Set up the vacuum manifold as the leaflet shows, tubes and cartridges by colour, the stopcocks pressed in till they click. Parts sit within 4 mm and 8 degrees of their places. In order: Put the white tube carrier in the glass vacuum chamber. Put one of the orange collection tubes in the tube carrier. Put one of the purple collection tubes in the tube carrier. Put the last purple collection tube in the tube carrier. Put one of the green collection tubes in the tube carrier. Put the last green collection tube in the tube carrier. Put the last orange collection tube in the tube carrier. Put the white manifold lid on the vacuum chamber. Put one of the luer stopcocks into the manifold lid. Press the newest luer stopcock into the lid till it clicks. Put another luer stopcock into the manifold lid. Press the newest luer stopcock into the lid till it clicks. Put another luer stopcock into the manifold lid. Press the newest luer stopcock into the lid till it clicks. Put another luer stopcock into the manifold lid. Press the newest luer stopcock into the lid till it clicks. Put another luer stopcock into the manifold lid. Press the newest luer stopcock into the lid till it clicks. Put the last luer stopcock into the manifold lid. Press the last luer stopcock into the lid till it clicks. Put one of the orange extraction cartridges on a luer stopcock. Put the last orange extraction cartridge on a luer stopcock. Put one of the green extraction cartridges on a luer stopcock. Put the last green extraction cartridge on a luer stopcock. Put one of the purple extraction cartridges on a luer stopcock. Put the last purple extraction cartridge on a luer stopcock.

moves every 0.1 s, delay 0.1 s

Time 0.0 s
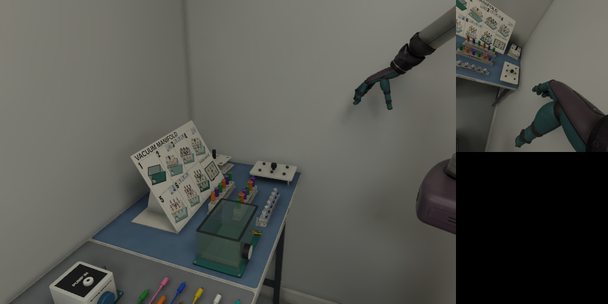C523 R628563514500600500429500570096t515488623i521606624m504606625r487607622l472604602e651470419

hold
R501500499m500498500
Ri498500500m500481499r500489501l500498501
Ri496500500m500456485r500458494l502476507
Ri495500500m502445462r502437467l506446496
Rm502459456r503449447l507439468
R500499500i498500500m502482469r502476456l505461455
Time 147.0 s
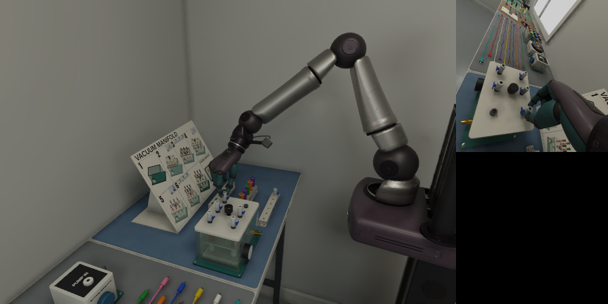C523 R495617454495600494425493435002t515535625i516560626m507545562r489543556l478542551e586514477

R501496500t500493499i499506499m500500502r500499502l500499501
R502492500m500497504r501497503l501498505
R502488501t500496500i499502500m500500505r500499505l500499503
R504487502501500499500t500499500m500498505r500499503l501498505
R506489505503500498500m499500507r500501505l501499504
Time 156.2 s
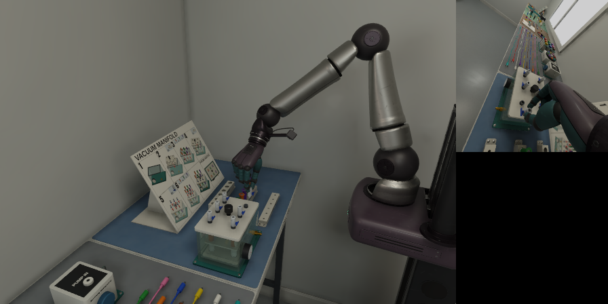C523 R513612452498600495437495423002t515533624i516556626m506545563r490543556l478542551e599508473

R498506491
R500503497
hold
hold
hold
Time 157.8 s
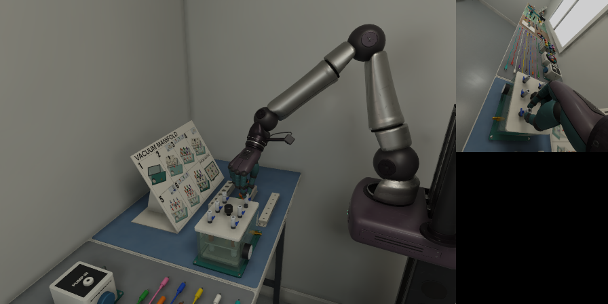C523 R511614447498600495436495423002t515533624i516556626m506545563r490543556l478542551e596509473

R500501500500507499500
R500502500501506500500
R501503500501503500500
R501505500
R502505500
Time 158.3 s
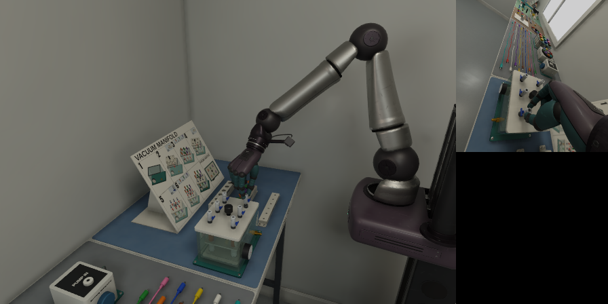C523 R511615447498600496429495430002t515533624i516556626m506545563r490543556l478542551e597508471

R501504500
Re498500498
hold
hold
hold
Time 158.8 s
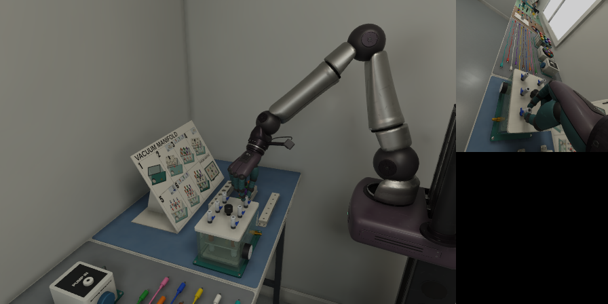C523 R511616447498600496429496430002t515533624i516556626m506545563r490543556l478542551e596508471

hold
hold
R502500500t501505499i501496499
Rt501500500i500499500
Rt500498500i500502500
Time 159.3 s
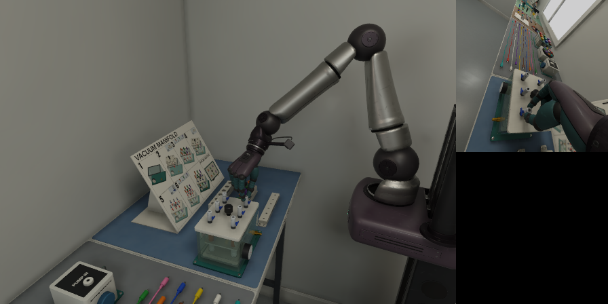C523 R511616447498600496429496430003t515533624i516557626m506545563r490543556l478542551e596508471

Rt500496500i500504500
R501497500t500490500i499513499m500500502r500499502l500499501
R502493501t500490500i499514499m500497504r500496503l501498505
R503489502t500496500i499509499m500499507r500499505l500499504
R505488503i500502500m500500504r500499504l501498504
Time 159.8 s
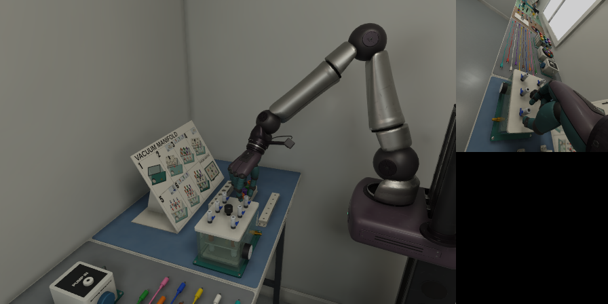C523 R511615447498600496429496430018t515523625i515569625m506543566r490541558l478540553e596508471

R508490506501500499500i500499500m500501506r500501505l501499504
R511494509502500498500m500500505l501499504
R512497510503500498500r500501503
R511500509r500500502
R507500506l500500501
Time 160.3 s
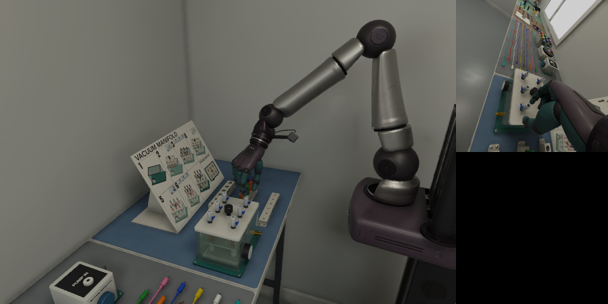C523 R514612450500600499429499429017t515524624i515570625m506543574r490541564l479539559e600506467

R504500503r500499501
Rr500499501
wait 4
R502501500
R502503500
R502507500
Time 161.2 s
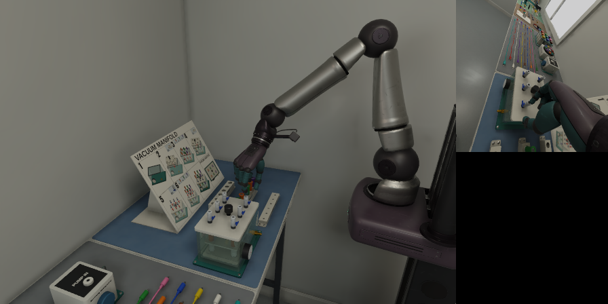C523 R516613451500600499429499429017t515524624i515570625m506543574r490540566l479539560e601506467

R501510499
R501512499
R502515498501500499500
R503514499
Ri500503502
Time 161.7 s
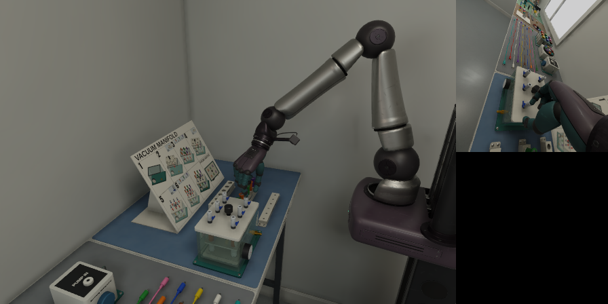C523 R515614451498600499429498430016t515524624i515567624m506543574r490540566l479539560e600506469

Ri500504503
Ri500505503
Ri500506503
Ri500507503
Ri500508503
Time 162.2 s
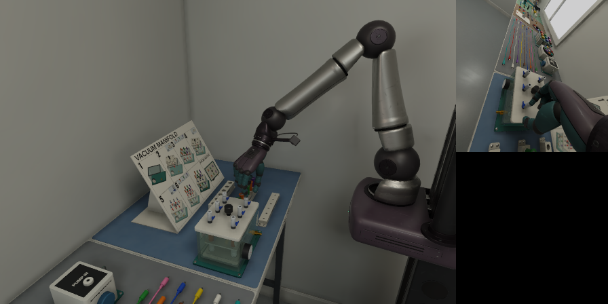C523 R515614450497600499429497430015t515524624i515566624m506543574r490540566l479539560e600507469

hold
Ri500509502
R503513501i501510502
R503505502
R503497503i501511502
R502493506501501497500
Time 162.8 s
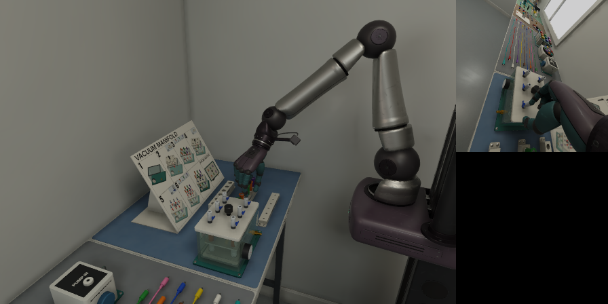C523 R515614451498600499429497430016t515524624i515568626m506543574r490540566l479539560e600506468

R500491510500502498500
R499495520500506499500i499501500
R497503532500510500500i499494499
R495512544501515500500i499493498
R493518551501518500500
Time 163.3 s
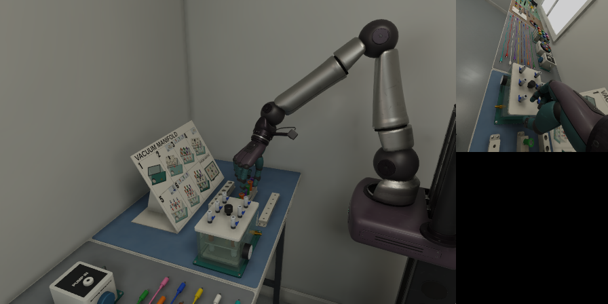C523 R515612457500600499425499434020t515524624i515575627m506543574r490540566l479539560e601506468

R492523554501519500500
R492526553500520500500i500499500
R493533547500520500500
R494538539501518500500
R496543525501512500500
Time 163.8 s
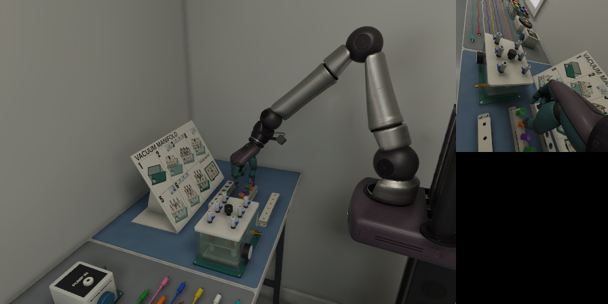C523 R511623480500600499409500458017t515524624i515570625m506543574r490540566l479539560e596511478

R499542513501506501500
R501535504
R501524501
R501512499
R501505499
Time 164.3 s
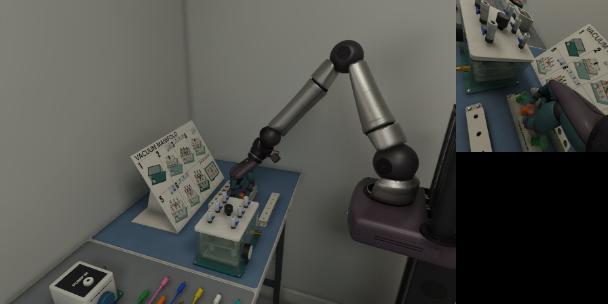C523 R510640487500600500405500469017t515524624i515570625m506543574r490540566l479539560e591520492

R501501499500500500500
hold
hold
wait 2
Rt500505500i500495500
R500500500
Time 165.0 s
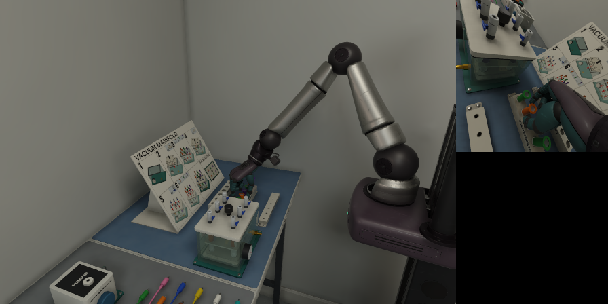C523 R510641487500600500405500469017t515524624i515570626m506543574r490540566l479539560e591521493

Rt500505500i500494500
Rt500505500i501494500
R501500500t500504500i501494500
Rt500504500i501494500
Rt500505500i500494500
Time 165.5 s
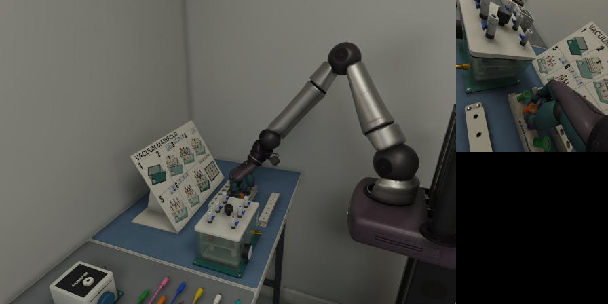C523 R510641487500600500405500469005t515531625i516561626m506543574r490540566l479539560e590521493

R501498500t500506498i500494498
R501492500t502518494i503483493m500500498r500500498l500501498
R501483500t503528488i505473487m500500497r500500497l501500497
R501469499t504530486i506472485m500500497l501501497
R501457498t505530486i505471485m500500497r500500497l501501497e510475463
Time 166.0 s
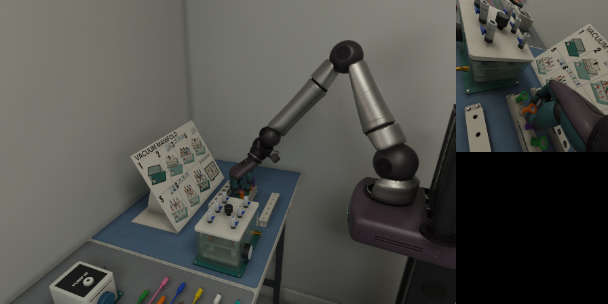C523 R510638487500600500405500469001t514534624i517558625m506543572r490540564l479539557e591520491

R501448492500499500500t506529487m500500497r500500497
R500445483500497500500m500500497l500500498
R498450469500494500500m500500497r500500497l500500498
R495458458500493500500
R492467449500493500500t507530487i506472486m500500497r500501497l500501498
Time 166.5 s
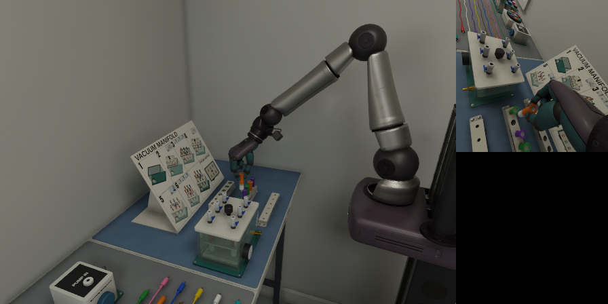C523 R509616480500600500407500464001t513534624i516557625m507544567r490540560l479540554e598509473

R489473444500493500500
R486477442500492500500m500500497l500501498
R482479443499492500500m500501498r499501499
R479480444499493500500
R476481445499493500500
